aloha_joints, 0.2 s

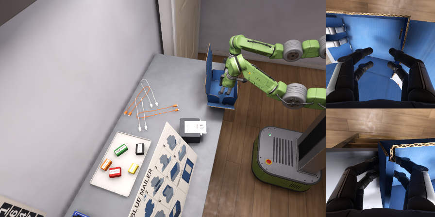R joints -4 5 58 39 53 -119 -48, 587 -109 18, 7 22 -97, -9 97 22, 25, tips 18 -8 144, 18 33 146, -18 32 146, -18 -8 144. L joints -8 5 59 55 60 -134 -22, 591 81 106, 18 -21 -96, -9 97 -23, 35, tips 18 25 147, 18 -25 146, -18 -25 146, -18 25 147. Torso joints 681. Base. Camera 579 966 1036, 27 -55 -79, -94 -32 -9
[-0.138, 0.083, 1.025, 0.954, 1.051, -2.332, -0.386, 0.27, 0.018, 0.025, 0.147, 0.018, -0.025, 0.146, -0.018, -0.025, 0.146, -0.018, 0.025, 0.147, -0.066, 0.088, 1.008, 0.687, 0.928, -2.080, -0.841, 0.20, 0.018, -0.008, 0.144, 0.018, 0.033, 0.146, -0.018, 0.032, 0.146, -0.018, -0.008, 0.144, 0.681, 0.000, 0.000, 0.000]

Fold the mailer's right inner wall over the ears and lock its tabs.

[-0.149, 0.110, 1.021, 0.928, 0.986, -2.473, -0.348, 0.28, 0.018, 0.026, 0.147, 0.018, -0.026, 0.147, -0.018, -0.026, 0.147, -0.018, 0.026, 0.147, -0.064, 0.086, 1.010, 0.689, 0.931, -2.080, -0.842, 0.08, 0.018, 0.010, 0.134, 0.018, -0.003, 0.132, -0.018, -0.005, 0.130, -0.018, 0.022, 0.126, 0.681, 0.000, 0.000, 0.000]
